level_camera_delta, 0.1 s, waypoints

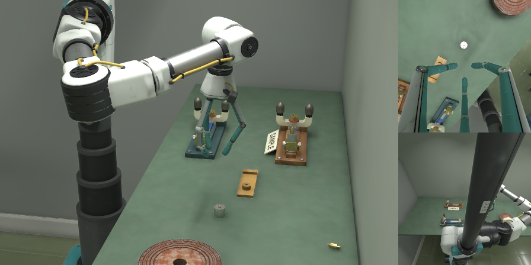R 33 637 1357, -7 100 0, -99 -7 16, 42, tips 0 -27 199, 23 13 199, -24 14 200. Base. Camera 795, 0 40 92, 100 1 0

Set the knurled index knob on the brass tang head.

R502515492501482499491t500505499i494496499m508495498 B500501500
